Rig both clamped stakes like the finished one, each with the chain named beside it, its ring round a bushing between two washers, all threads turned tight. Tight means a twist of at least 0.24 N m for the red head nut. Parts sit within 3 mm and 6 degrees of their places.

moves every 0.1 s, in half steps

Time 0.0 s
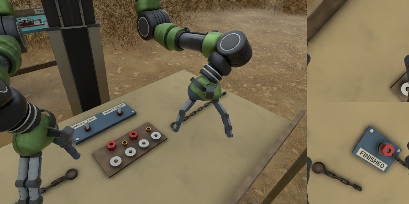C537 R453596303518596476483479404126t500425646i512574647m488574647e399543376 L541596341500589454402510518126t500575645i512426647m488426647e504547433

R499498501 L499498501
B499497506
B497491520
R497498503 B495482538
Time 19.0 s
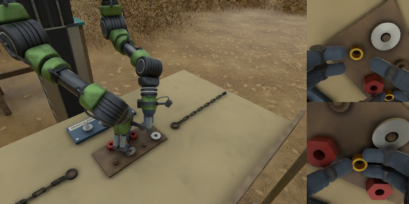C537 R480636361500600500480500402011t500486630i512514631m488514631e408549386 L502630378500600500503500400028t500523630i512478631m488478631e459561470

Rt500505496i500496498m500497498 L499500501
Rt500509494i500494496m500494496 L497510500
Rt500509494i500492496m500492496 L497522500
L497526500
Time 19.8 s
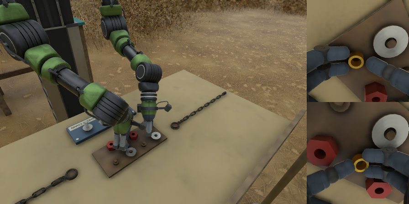C537 R480635361500600500480500402008t500488627i512514631m488513631e407549386 L502636378500600500503500400019t500518630i512482631m488483631e459560469

R485446507500502500500 Lt500495500i500505500m500506500
R482452510499514501500 Lt500495500i500506500m500506500
R477466512497528503500 Lt500499500i500506500m500503500
R475480512497540506500 Lt500497498i500502498m500502498
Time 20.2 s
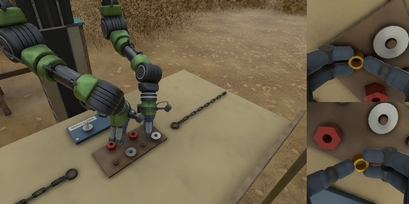C537 R478628361500600500476500403008t500488627i512514631m488513630e401553390 L502636378500600500503500400011t500515630i512486632m488487632e459560469

R472486514496544504500 Lt500493495i500504496m500504496
R468490516496546504500 Lt500489493i500507495m500507496
R465490516496546504500t500506498 Lm500507496
R463490517496546504500 Li500509495
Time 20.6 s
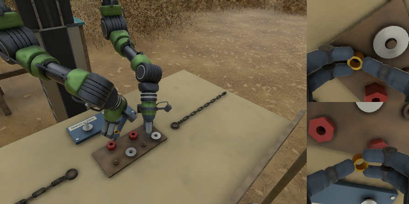C537 R473625364496600497449496414009t500488628i512514631m488513630e393557395 L502636378500600500503500400008t500512628i512486631m488488631e459560469

R463490517496546504500 L499498501t500493496m500508496
R463490517496546504500 L499490501
R463490517496546504500 L499478501
R463490517496546504500 L494458506
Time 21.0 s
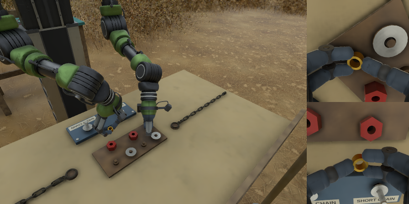C537 R467624366493600497429493430009t500488628i512514631m488513630e384560401 L502635378500600500503500400008t500512627i512486631m488488631e459560469

R462490516496546504500 L485444513
R462490516496546504500 L459444530506500500500
R463490517496546504500 L434452547513498501500
R466490517496546504500 L414460562518496501500
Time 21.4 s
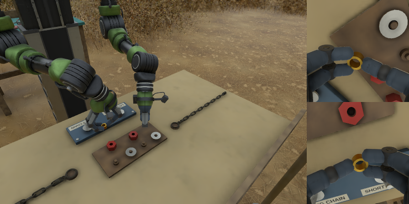C537 R461622369489599497413489452009t500487628i512514631m488513630e377561406 L496626381500600502503502400008t500512627i512486631m488488631e456561474

R468492516496546504500 L404466569520494500500
R470494513496546504500 L402474572518494501500
R472494512496544504500i500491494m500492495 L403480570516494501500t500493497
R463494517496538504500 L414490564511496503500
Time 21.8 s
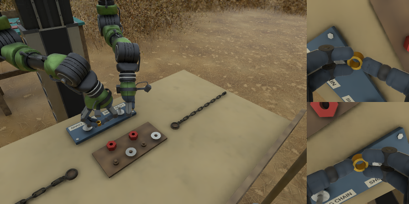C537 R456621371486599498404486477009t500487628i512514631m488513630e370562410 L480622393500599513506513401008t500512628i512486631m488488631e451562485

R451496522497530503500 L427500554507498501500
R438500529497518503500 L449510540
R432504529 L468516524
R444512526 L485514513
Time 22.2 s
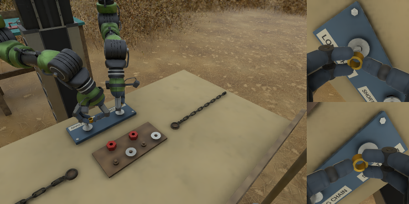C537 R447621375484599498402484491009t500487628i512514630m488513630e361562414 L471622401499599516507516401008t500512628i512486631m488488631e449561493

R462518516
R480516509500500500500 L497504503
hold
L499500501t500494498i500510494
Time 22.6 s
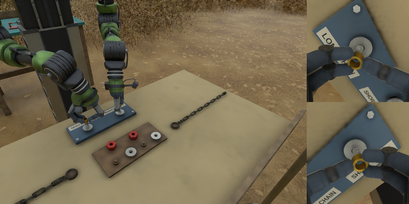C537 R442624377484599498402484491009t500487628i512514630m488513630e357561417 L470624401499599516507516402008t500512628i512486631m488488631e449561494

hold
hold
hold
R500500503 L497500500
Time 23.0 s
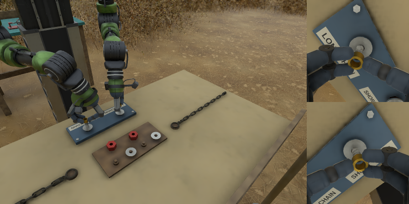C537 R442624377484599498402484491009t500487628i512514630m488513630e357561417 L470624401499599516507516402008t500513629i512487631m488488631e449561493

R500502503 L497502500
R500506503 L499506501
R499508501 L499508501
R499510501t500506498i500490494 L499510501
